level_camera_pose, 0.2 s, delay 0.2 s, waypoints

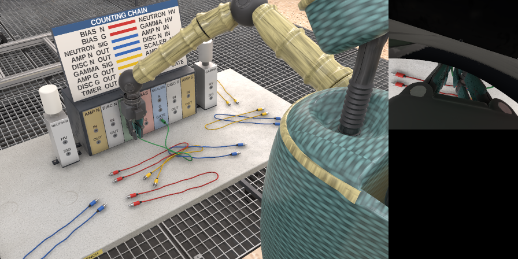R -252 893 1216, -4 100 5, 83 1 56, 12. Camera 961, -2 59 81, 100 3 0
R437723554496600505583501556012

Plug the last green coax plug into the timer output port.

R437723554496600505583500555021
